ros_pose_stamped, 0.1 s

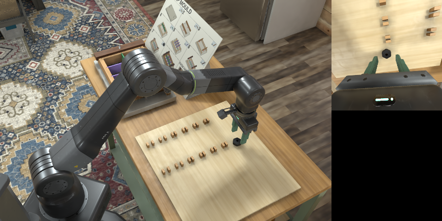R 436 -539 64, 0 0 -100, 76 65 0, 51. Base. Camera -395 -523 1084, 63 20 -75, 30 -96 -1
pose: {position: {x: 0.4360, y: -0.5393, z: 0.0644}, orientation: {x: -0.420, y: -0.907, z: 0.000, w: 0.003}}
gripper: {position: 0.0510}
base: {forward: 0.0000, left: 0.0000, turn_left: 0.000}

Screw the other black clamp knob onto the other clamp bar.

pose: {position: {x: 0.4360, y: -0.5393, z: 0.0603}, orientation: {x: -0.421, y: -0.907, z: 0.001, w: 0.002}}
base: {forward: -0.0001, left: -0.0001, turn_left: 0.000}
